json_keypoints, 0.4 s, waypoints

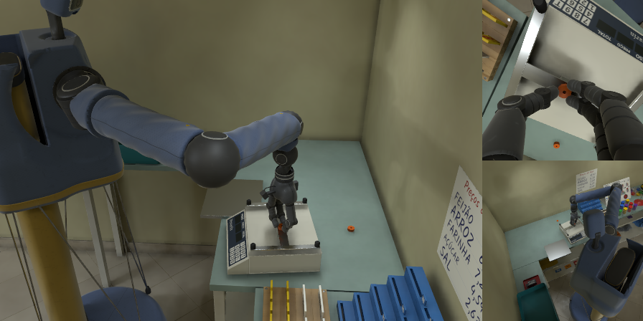R 580 -537 128, 0 0 -100, 1 100 0, 12, tips 0 -18 175, 15 17 177, -15 17 177. Base. Camera -78 -1553 1048, 39 78 -49, 89 -45 -1
{"arm": {"points": [579.5, -536.6, 247.9, 579.7, -553.1, 128.0, 580.0, -520.8, 127.9], "thumb": [0.0, -18.0, 175.5], "index": [15.2, 16.7, 176.8], "middle": [-15.2, 17.0, 177.1]}, "base": [0.0, 0.0, 0.000]}

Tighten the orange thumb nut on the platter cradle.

{"arm": {"points": [578.2, -535.9, 248.3, 572.0, -543.1, 128.3, 586.0, -528.9, 128.4], "thumb": [0.0, -9.7, 172.1], "index": [15.2, 10.8, 174.7], "middle": [-15.2, 10.9, 174.9]}, "base": [0.0, 0.0, -0.001]}
